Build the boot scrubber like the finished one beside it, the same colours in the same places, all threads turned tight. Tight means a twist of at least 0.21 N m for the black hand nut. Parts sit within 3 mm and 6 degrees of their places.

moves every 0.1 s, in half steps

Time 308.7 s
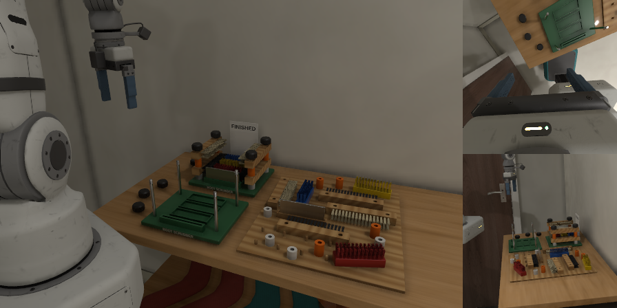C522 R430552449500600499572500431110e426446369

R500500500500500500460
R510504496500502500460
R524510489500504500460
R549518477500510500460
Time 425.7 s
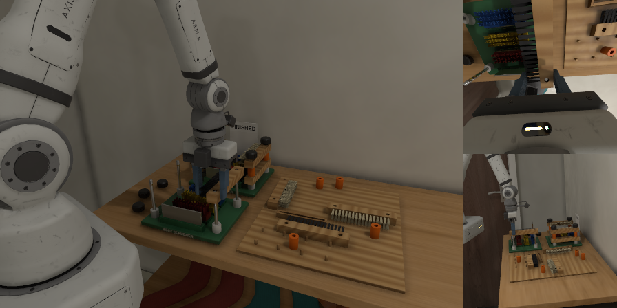C522 R484600422498600500591502460051e458458391

hold
hold
R498512499502500496500
R498528499
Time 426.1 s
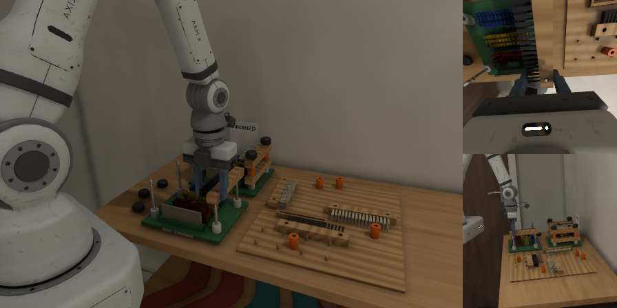C522 R484602422499600500591501460051e459458392

R498544499501500498500
R500550500
R500548500
R500542500
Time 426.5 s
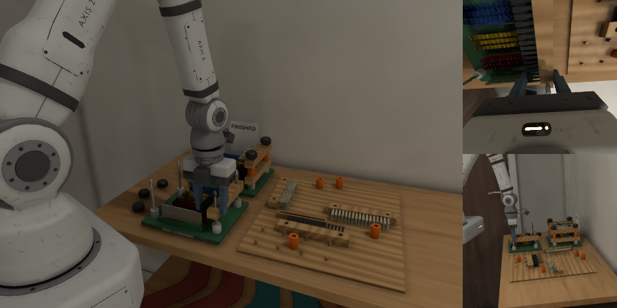C522 R484612422499600500591501460051e465465399

R500530500
R500520500
R500510500
hold
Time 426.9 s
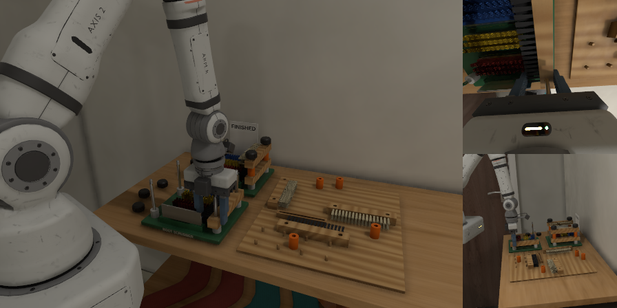C522 R484617422499600500591501460051e468468403

hold
hold
R500498500500500500511
R500496500
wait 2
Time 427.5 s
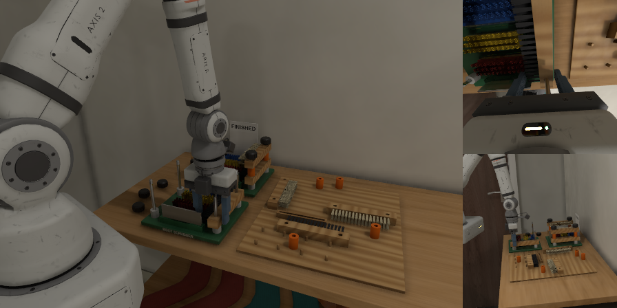C522 R484616422499600500591501460062e467468402

hold
hold
hold
R500480500
R500456500
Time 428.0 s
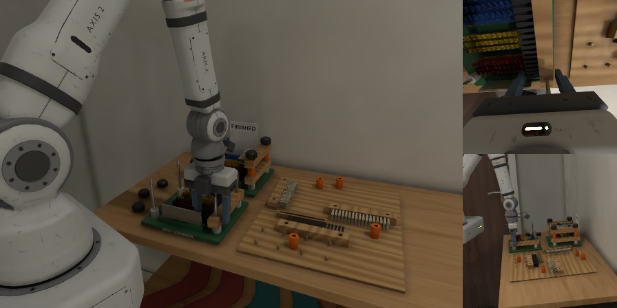C522 R484615422499600500591501460062e466467401

R499430497501496498500
R503416499500490500503
R517418496498478499500
R537432494498464499500
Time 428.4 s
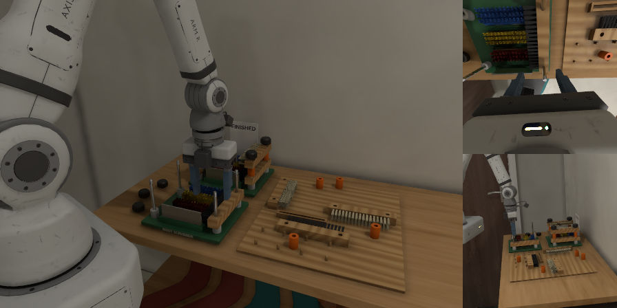C522 R485598422500600500595500468065e457457389

R569454490500452500500
R597474487500444500500
R614496483498440499500
R620512484498436499500
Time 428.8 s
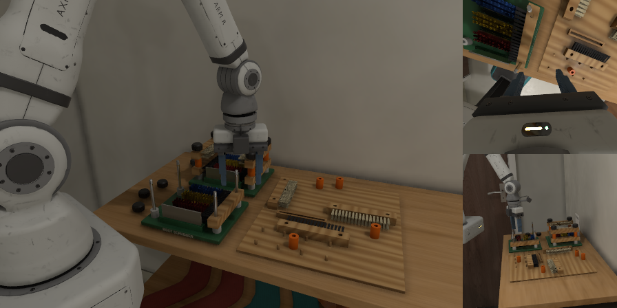C522 R504592419500600500600500507065e463457384

R620526484500434500500
R618536483500434500500
R616542482499434497500
R614548483499436497500
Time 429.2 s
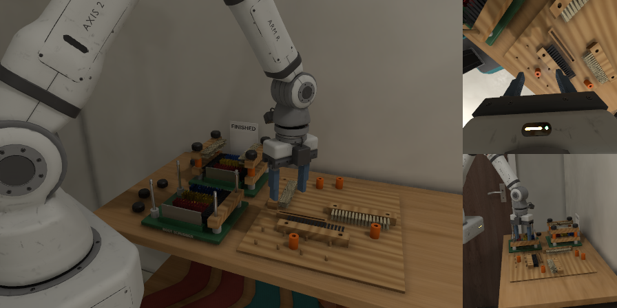C522 R530599416499600500584501554065e480467386

R608552485501438498500
R600556486501440498500
R581556489499448497500
R560552493499458497500
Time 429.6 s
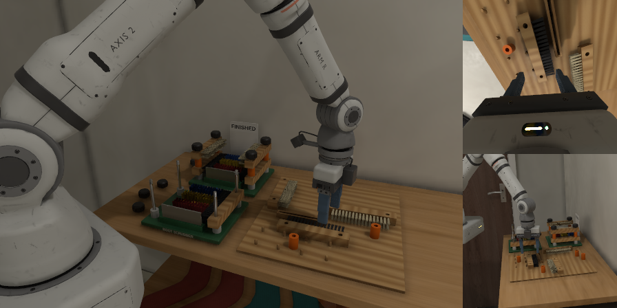C522 R550609413499600500557500582065e496481387

R536544496501472498500
R516534498501484498500
R504518500501492498500
R499506502
